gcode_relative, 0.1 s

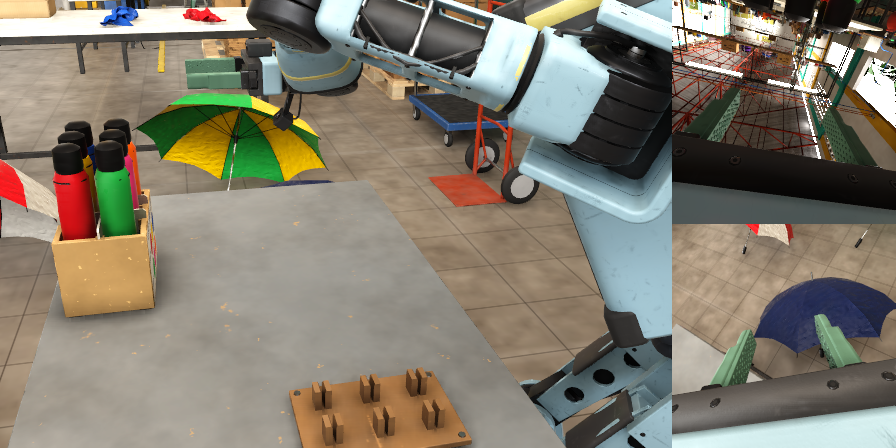R 665 -395 322, 73 -23 -64, -29 -96 2, 65. L 624 134 336, 83 56 1, -56 83 0, 90. Base. Camera 81 968 548, 33 -85 -42, -93 -36 1

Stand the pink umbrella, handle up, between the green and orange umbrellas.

M2
